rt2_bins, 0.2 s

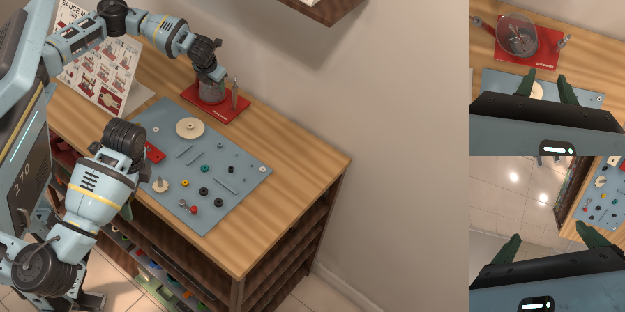R 418 -112 398, 0 1 -100, 0 100 1, 110. L 509 533 182, 19 30 -93, 86 -51 1, 44. Base. Camera 710 -813 1450, -6 63 -77, 99 15 5

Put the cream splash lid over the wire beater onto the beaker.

0 128 128 128 128 128 128 0 107 108 106 132 127 149 153 128 128 128
